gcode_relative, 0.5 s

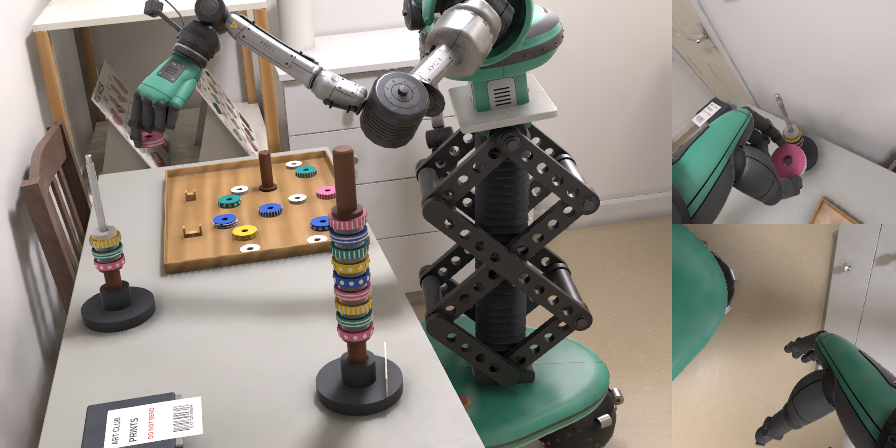R 7 -357 518, -69 16 -70, 60 -42 -69, 96, tips 15 -12 123, 21 106 124, 4 106 125, -13 107 122, -28 104 102. L 611 433 1037, 33 -15 -93, -41 -91 0, 26, tips 15 -18 124, 15 -73 125, 6 -45 64, -10 -41 58, -21 -41 52. Base. Camera 243 1763 1460, 5 -91 -41, -100 -2 -7

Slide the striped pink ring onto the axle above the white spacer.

T2 G91 G1 X28.7 Y92.4 Z30.9 A0.2 B0.1 C3.6 S10.3
